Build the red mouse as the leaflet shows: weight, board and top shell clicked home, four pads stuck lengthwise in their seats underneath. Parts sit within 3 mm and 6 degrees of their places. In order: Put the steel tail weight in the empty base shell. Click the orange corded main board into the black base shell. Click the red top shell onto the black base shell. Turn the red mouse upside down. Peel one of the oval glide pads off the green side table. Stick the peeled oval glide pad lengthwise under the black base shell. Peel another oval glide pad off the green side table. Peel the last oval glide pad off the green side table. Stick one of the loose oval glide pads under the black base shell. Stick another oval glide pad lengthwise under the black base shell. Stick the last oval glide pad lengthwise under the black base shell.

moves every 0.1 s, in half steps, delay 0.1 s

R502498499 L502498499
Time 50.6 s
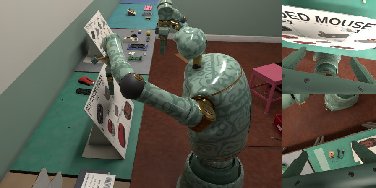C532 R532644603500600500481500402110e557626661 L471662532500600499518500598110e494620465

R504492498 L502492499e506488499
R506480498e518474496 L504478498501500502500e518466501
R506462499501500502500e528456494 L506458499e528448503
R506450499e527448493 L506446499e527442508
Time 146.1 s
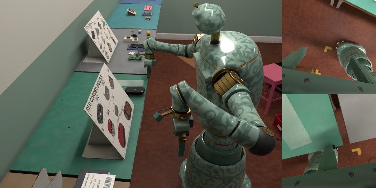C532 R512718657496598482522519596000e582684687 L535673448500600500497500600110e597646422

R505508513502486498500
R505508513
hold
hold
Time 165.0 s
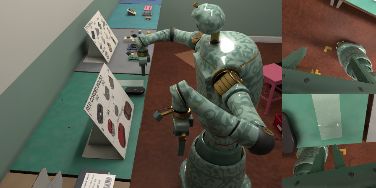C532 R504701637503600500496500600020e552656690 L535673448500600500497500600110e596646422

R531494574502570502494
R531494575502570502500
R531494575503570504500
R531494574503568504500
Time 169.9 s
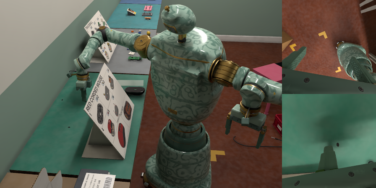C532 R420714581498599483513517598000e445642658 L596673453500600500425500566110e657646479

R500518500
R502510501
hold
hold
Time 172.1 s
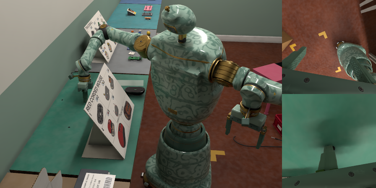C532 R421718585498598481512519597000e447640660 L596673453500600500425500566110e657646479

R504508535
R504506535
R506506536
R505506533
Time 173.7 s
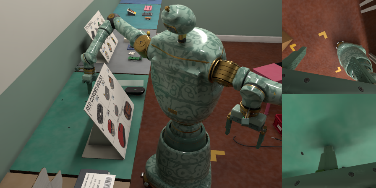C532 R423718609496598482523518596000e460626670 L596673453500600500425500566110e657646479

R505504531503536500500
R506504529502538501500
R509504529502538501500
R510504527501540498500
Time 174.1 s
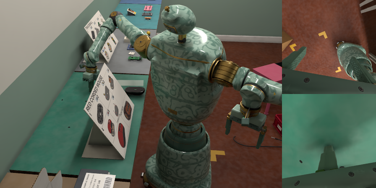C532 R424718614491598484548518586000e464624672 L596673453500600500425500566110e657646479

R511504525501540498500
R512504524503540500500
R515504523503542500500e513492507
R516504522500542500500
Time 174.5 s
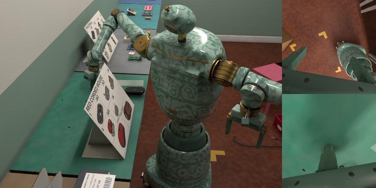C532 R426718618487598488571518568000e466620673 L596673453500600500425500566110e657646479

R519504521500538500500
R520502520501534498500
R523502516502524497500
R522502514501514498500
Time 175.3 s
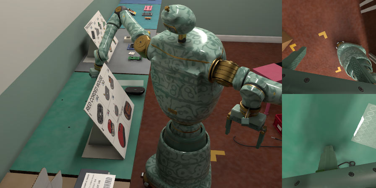C532 R433718624484598492589518543000e472616675 L596673453500600500425500566110e657646479

hold
R504484498
R506464495e516486502
R509458484e516486502
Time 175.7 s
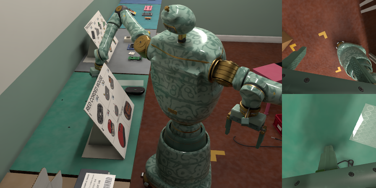C532 R434716624484598492589518543000e473615675 L596672453500600500425500566110e657646479

R510466475e506490499
R507482483
R502494494
hold
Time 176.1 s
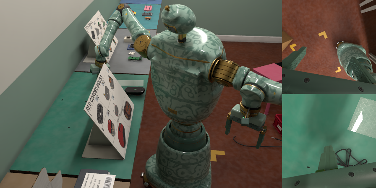C532 R435710620484598492589518543000e475613675 L596673453500600500425500566110e657646479

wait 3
R498500499
hold
hold
R500498500
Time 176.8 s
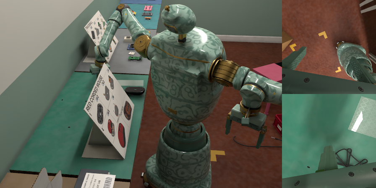C532 R435710620484598492589518543000e475613675 L596673453500600500425500566110e657646479

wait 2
R493502483500486500500
R482502460500470500500
R470504436501454498500
R464506417501440498500e430556477
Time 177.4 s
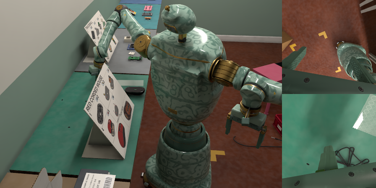C532 R433710616485598490583518552000e471615674 L596673453500600500425500566110e657646479

R461508408500432500500e427572472
R459508406499432502500
R458510408500430500500
R462514416500436500500
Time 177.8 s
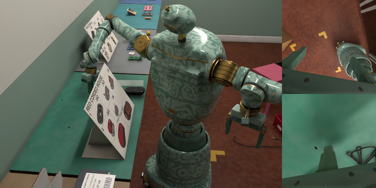C532 R426711599491599486554517582000e455629667 L596672453500600500425500566110e657646479

R475526442500452500500
R489534475499470502500
R497528493499486502500
R500520500
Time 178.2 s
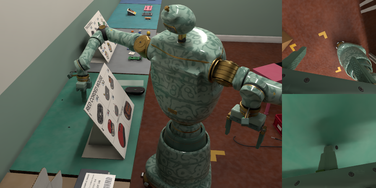C532 R420716583498599483516517597000e445641658 L596673453500600500425500566110e657646479

R500518500
R500524503
R501526506
R501526508
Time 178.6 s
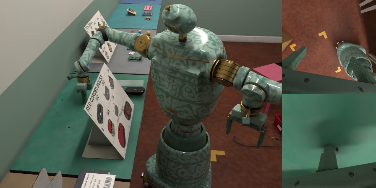C532 R419718583497598483512518598000e445641658 L597673453500600500425500566110e657646479

R502526514
R503526517
R503526520
hold
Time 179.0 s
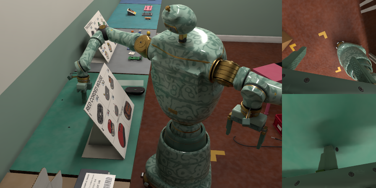C532 R419718583497598481512519597000e446640659 L597673453500600500425500566110e657646480

R503526520
R504526522
hold
R504526525
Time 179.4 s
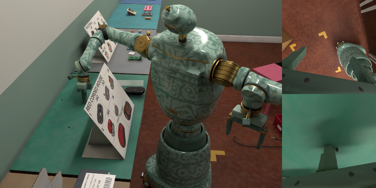C532 R419718583497598480512520597000e446640659 L597673453500600500425500566110e657646479

R505526528
hold
R505526531
hold
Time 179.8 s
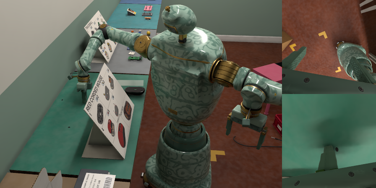C532 R419718583497598479512521597000e446639659 L597673452500600500425500566110e657646479

R504526522
R502524514
R502512511
R501500508
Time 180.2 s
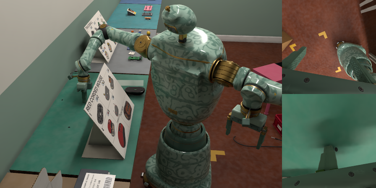C532 R419718584497598480513521597000e446640659 L597673453500600500425500566110e657646479

R501486508
R500476503
R501480498
hold
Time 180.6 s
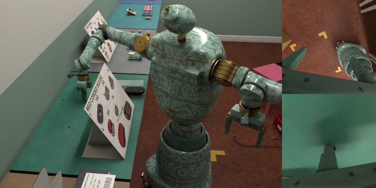C532 R419716585498598482513518598000e446640660 L596672453500600500425500566110e657646479

hold
hold
R502490497500498500500
R506484492
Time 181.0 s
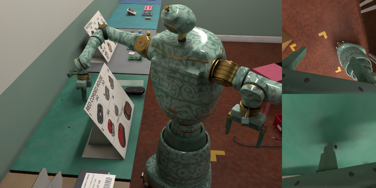C532 R420714584498598483513517598000e446639659 L596672453500600500425500566110e657646479

R507496490500498500500
R504512491500498500500
R504514495500498500500
hold
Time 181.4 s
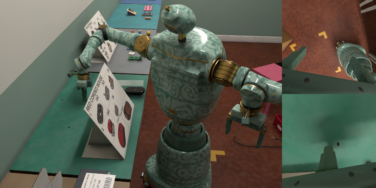C532 R421714582498598483511517598000e445640658 L596672453500600500425500566110e657646479

hold
hold
R499512502
R499522502
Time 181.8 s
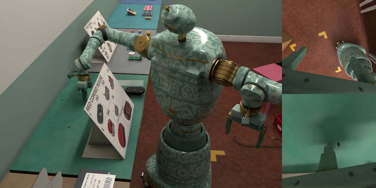C532 R421714582498598483510518598000e445641658 L596672453500600500425500566110e657646479

R500524503
R502518501
R502510501
hold
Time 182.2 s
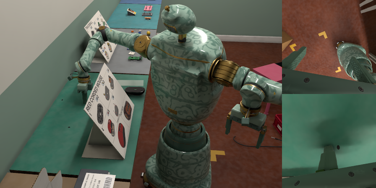C532 R421718582498598482510518598000e445642658 L596672453500600500425500566110e657646479

hold
R502510504
R503508507
R503508510
R503508512
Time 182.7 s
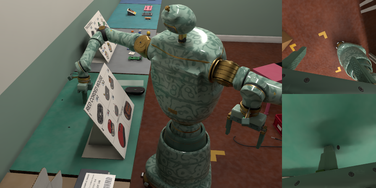C532 R421718582498598482510518598000e445641658 L596673453500600500425500566110e657646479

R502508514
R503508517
R503508517
R503508517
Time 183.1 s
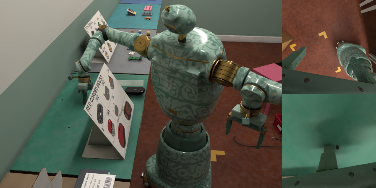C532 R421718583498598481510519598000e446640659 L596673453500600500425500566110e657646479

R503508520
R503508520
R503508520
R502508521
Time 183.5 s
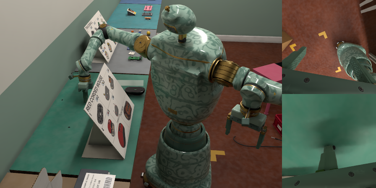C532 R421718585498598481511519598000e447639660 L596673453500600500425500566110e657646479

R503508527
R503508530
R504506532
R504506535
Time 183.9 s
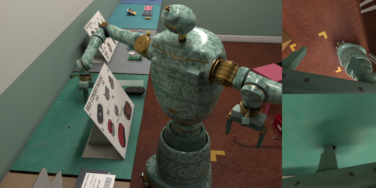C532 R421718588498598481511519597000e448636661 L596673453500600500425500566110e657646479

R505506533
R504506535
R504506535
R504506535
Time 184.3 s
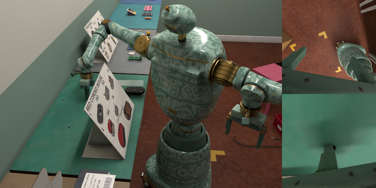C532 R422718594498598481511519598000e451632664 L596673453500600500425500566110e657646479

R504506535e517490514
R504506535
R504506535
R504506535
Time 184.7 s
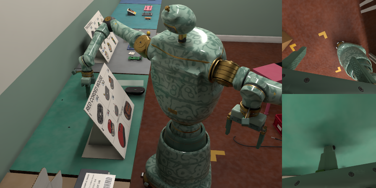C532 R423718599497598481511519598000e455629667 L596673453500600500425500566110e657646479

R504506535504502498500
R504506535503504500500
R503504534503514500500
R503504534503524500500
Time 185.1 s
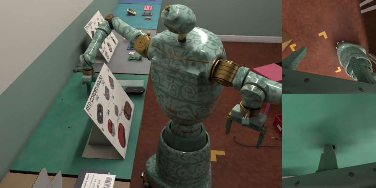C532 R423718605498598481512519597000e458626668 L596673453500600500425500566110e657646479

R504504532503530500500
R505504533503534500500
R507504532502536501500
R506504529502538501500
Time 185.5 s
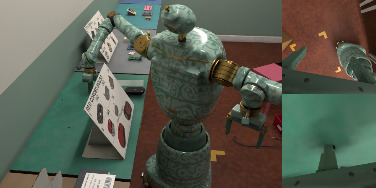C532 R424718611494598483533518593000e461622670 L596673453500600500425500566110e657646479

R509504526501538498500
R510504527501540498500
R512504524503540500500
R512504524503540500500
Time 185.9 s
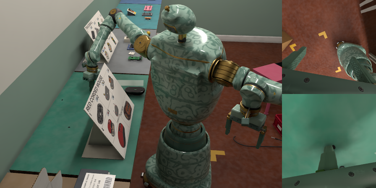C532 R425718616489598485558518579000e464618671 L596673453500600500425500566110e657646479

R514504522501540498500
R516504522501540498500e513494507
R519504521503538500500
R522502518503534500500
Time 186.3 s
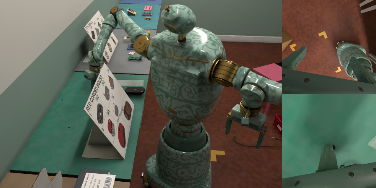C532 R427718620486598489579518558000e466616671 L596673453500600500425500566110e657646479

R523502516501522498500
R522502514501512498500
R520502510
R515502506
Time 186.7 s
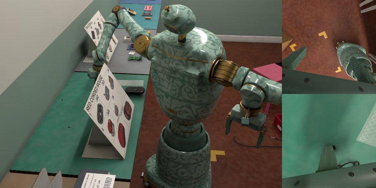C532 R431718623484598492588518543000e469614672 L596673453500600500425500566110e657646479

R509502504
hold
hold
hold
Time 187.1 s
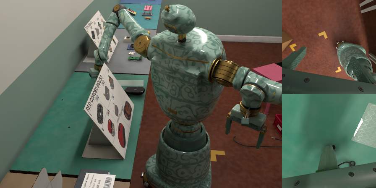C532 R433718624484598492589518543000e470613672 L596673453500600500425500566110e657646479

hold
R498502499
R494500498
R494496498
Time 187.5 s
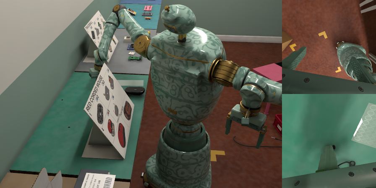C532 R433718624484598493589517543000e469613672 L596673453500600500425500566110e657646479

R495490496
R496472495
R492460484500498500500
R476464451500486500500e484508496
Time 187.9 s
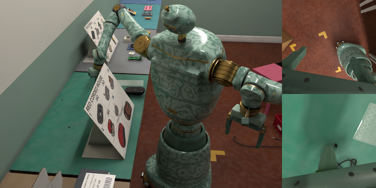C532 R432716623484599493589517543000e470612672 L596673453500600500425500566110e657646479

R460474419500476500500
R451486403500470500500
R452496399500468500500
R456500394500468500500
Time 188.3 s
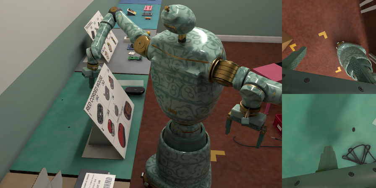C532 R426710610486599491583517554000e461617668 L596673453500600500425500566110e657646479

R460500395499468502500
R466500394497468500500
R471500390499468502500
R477500388499468502500e448614418
